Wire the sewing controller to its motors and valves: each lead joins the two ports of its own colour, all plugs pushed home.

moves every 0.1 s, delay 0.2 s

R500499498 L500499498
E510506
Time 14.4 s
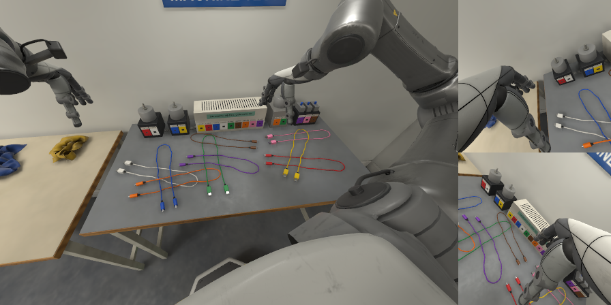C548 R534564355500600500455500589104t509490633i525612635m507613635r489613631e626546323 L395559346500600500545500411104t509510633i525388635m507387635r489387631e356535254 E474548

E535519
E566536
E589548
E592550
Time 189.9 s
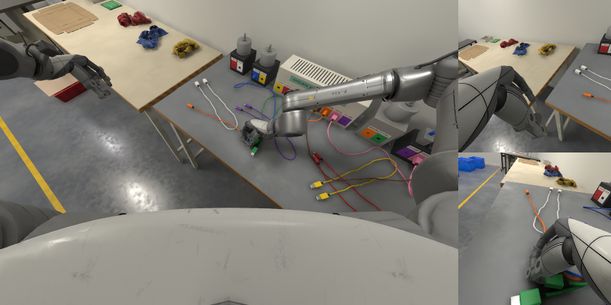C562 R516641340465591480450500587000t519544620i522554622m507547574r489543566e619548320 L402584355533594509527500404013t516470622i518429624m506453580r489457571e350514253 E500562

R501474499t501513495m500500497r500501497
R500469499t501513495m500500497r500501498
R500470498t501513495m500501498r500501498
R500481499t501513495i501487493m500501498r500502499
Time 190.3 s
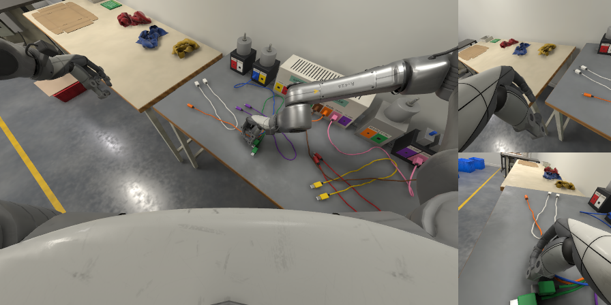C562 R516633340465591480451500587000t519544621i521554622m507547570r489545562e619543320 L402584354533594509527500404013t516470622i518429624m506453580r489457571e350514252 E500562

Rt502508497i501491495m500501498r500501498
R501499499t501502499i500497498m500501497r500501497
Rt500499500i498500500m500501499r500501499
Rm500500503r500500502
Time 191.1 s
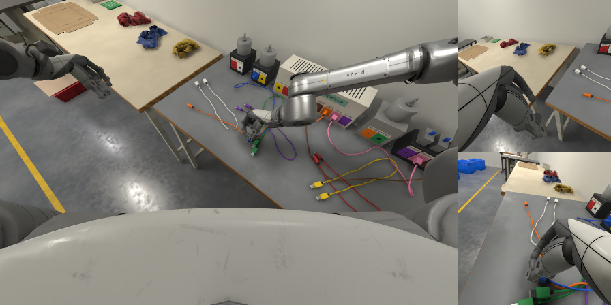C562 R516627340465591480450500587000t518542622i520555623m507548570r489546562e620536319 L402584355533594509527500404013t516470622i518429624m506453580r489457571e350514252 E500562

Rm500500502
R504492507t500499500i500501500m500500502r500500502
R509481517t499493500i499509500m500499503r500499504
R520484519t498488500i498515500m499500506r500499506
R531497512t498489500i498515500m499500506r500499505
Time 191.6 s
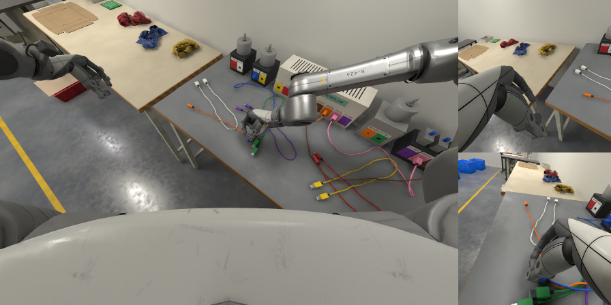C562 R516626341465591480450500587000t518542622i520556623m507547573r489545565e620534319 L402584355533594509527500404013t516470622i518429624m506453580r489457571e350514252 E500562

R532509505
R525515502m500500502
R513513500
R505506499i499500500
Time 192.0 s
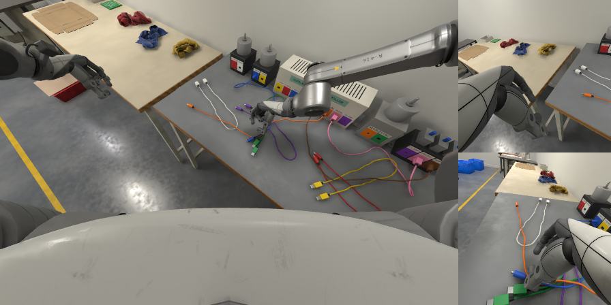C562 R526624347465591480450500587013t516530622i518572623m506547580r489543571e621523316 L402584355533594509527500404013t516470622i518429624m506453580r489457571e350514252 E500562

hold
Rt500501500i500499500
hold
hold
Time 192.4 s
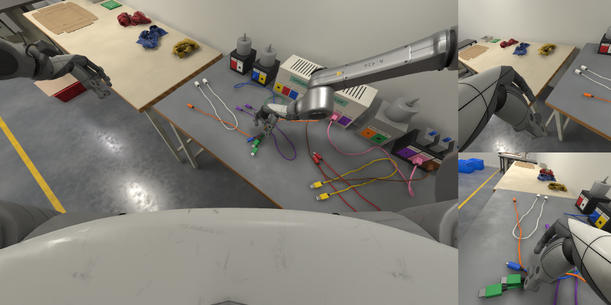C562 R530627348465591480450500587014t516530622i518573623m507547580r489543571e622524315 L402584355533594509527500404013t516470622i518429624m506453580r489457571e350514252 E500562

R487503491
R473507483
R468512480
R471516482
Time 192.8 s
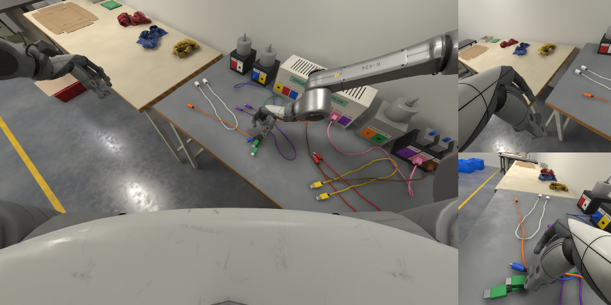C562 R526628345465591479450500587013t516530622i518572623m507547580r489543571e622527316 L402584355533594509527500404013t516470622i518429624m506453580r489457571e350514252 E500562

R478520485
R486521490
R493519494
R498515497e494511504
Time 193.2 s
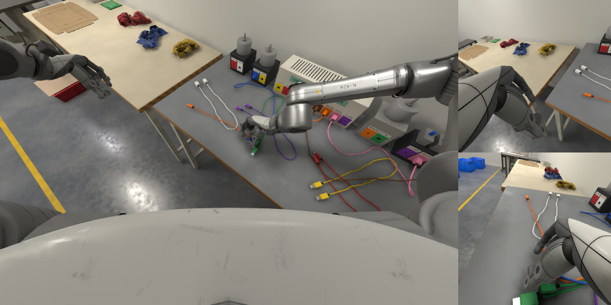C562 R515635339465591479450500587013t516530622i518572623m507547580r489543571e621545318 L402584355533594509527500404013t516470622i518429624m506453580r489457571e350514252 E500562

R504508500e497501502
R508502503e500495500
R510500504e504494498
R511500505t500504499i500495499m500500498r500500499e504493498
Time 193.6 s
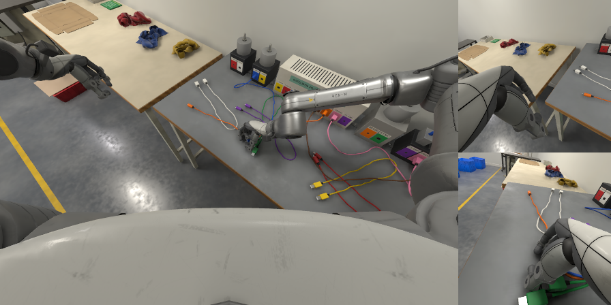C562 R515641338465591480450500587012t516531622i518572623m507547580r489543571e620551319 L402585355533594509527500404013t516470622i518429624m506453580r489457571e350514252 E500562

R511500505500499500500t501509498i501491497m500500496r500500497e502492499
R511500505t500510498i501490497e501492499
R510500504t499496501i499504501m500500502r500500501e501491500
R509500504t499492502i499507503m500500502
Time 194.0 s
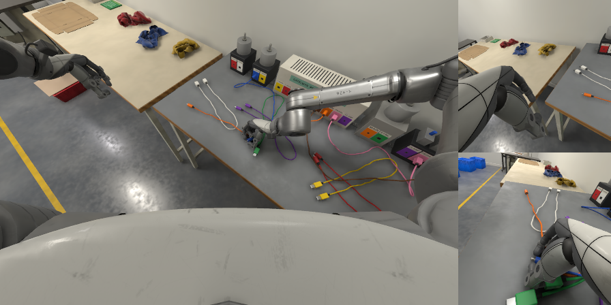C562 R518640341465591479450500586004t517536621i519566621m507547577r489543569e621548318 L402584355533594509527500404013t516470622i518429624m506453580r489457571e350514252 E500562

R506501502t498490502i498508503m500500502
R503503500i499505502m500500501
Rt499494502i499505502
hold
